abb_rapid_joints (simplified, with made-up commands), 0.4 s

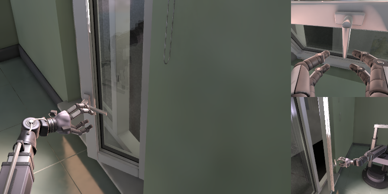R joints 21 28 28 -76 -60 76, 590 -430 582, 16 -96 -22, 15 -19 97, 51, tips 18 -30 146, 18 37 146, -18 32 146, -18 -33 147. Torso joints 305. Camera -584 -168 1739, 69 -30 -66, -38 -93 3
MoveAbsJ [21.0,28.4,28.4,-75.6,-60.4,76.3], v10, fine, tool0;
g_MoveTo 51.0;
Set_thumb [18.5,-30.0,146.5];
Set_index [18.4,37.0,145.6];
Set_middle [-18.4,32.3,145.6];
Set_ring [-18.4,-32.6,146.7];
Set_torso [305.3];

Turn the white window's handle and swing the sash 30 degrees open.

MoveAbsJ [18.4,16.8,16.8,-75.9,-63.0,77.0], v150, fine, tool0;
g_MoveTo 46.4;
Set_thumb [18.5,-30.8,146.5];
Set_index [18.4,31.8,146.7];
Set_middle [-18.4,30.8,146.3];
Set_ring [-18.4,-31.1,146.7];
